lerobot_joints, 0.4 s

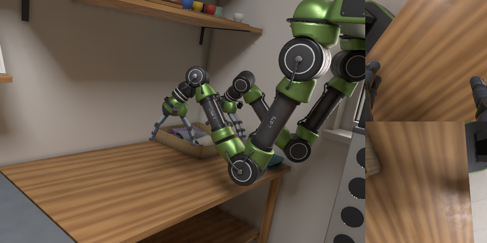R joints -37 15 124 -28 -109 -151, 450 3 187, -4 -1 -100, -99 15 4, 126, tips 0 -103 127, 12 100 130, -12 100 130. L joints 7 11 133 -21 -110 -163, 462 308 193, -7 0 -100, 79 61 -5, 126, tips 0 75 146, 12 -74 147, -12 -74 147. Torso joints 588. Base. Camera -292 1150 533, 63 -74 -23, -73 -67 13
{"right_j1.pos": -37.5, "right_j2.pos": 15.1, "right_j3.pos": 124.2, "right_j4.pos": -28.4, "right_j5.pos": -108.8, "right_j6.pos": -151.0, "right_grip.pos": 100, "right_thumb_x.pos": 0.0, "right_thumb_y.pos": -103.3, "right_thumb_z.pos": 126.6, "right_index_x.pos": 11.5, "right_index_y.pos": 99.9, "right_index_z.pos": 130.2, "right_middle_x.pos": -11.5, "right_middle_y.pos": 100.3, "right_middle_z.pos": 129.9, "left_j1.pos": 7.2, "left_j2.pos": 10.7, "left_j3.pos": 132.7, "left_j4.pos": -20.8, "left_j5.pos": -109.9, "left_j6.pos": -163.4, "left_grip.pos": 100, "left_thumb_x.pos": 0.0, "left_thumb_y.pos": 75.1, "left_thumb_z.pos": 145.6, "left_index_x.pos": 11.5, "left_index_y.pos": -74.2, "left_index_z.pos": 146.8, "left_middle_x.pos": -11.5, "left_middle_y.pos": -74.2, "left_middle_z.pos": 146.7, "t1.pos": 587.9, "forward.pos": 0.0, "left.pos": 0.0, "turn_left.pos": 0.0}

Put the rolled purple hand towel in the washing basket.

{"right_j1.pos": -37.9, "right_j2.pos": 15.4, "right_j3.pos": 123.9, "right_j4.pos": -28.2, "right_j5.pos": -108.7, "right_j6.pos": -150.6, "right_grip.pos": 100, "right_thumb_x.pos": 0.0, "right_thumb_y.pos": -102.7, "right_thumb_z.pos": 126.4, "right_index_x.pos": 11.5, "right_index_y.pos": 102.1, "right_index_z.pos": 128.2, "right_middle_x.pos": -11.5, "right_middle_y.pos": 102.1, "right_middle_z.pos": 128.3, "left_j1.pos": 7.2, "left_j2.pos": 10.7, "left_j3.pos": 132.7, "left_j4.pos": -20.8, "left_j5.pos": -109.9, "left_j6.pos": -163.4, "left_grip.pos": 100, "left_thumb_x.pos": 0.0, "left_thumb_y.pos": 74.7, "left_thumb_z.pos": 145.8, "left_index_x.pos": 11.5, "left_index_y.pos": -73.6, "left_index_z.pos": 147.0, "left_middle_x.pos": -11.5, "left_middle_y.pos": -73.6, "left_middle_z.pos": 147.0, "t1.pos": 587.9, "forward.pos": 0.0, "left.pos": -0.2, "turn_left.pos": 0.0}
